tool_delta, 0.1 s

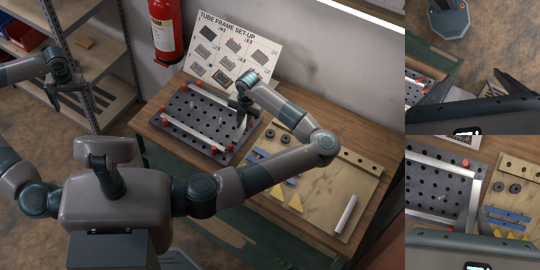R 135 1386 988, 0 100 0, 89 0 -45, 25. L -512 1272 1006, 0 100 0, -100 0 -2, 128. Base. Camera 1510, -2 82 56, 100 2 0

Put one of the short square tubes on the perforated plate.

R505463527501501515476 L500501501500500500500 B500500500
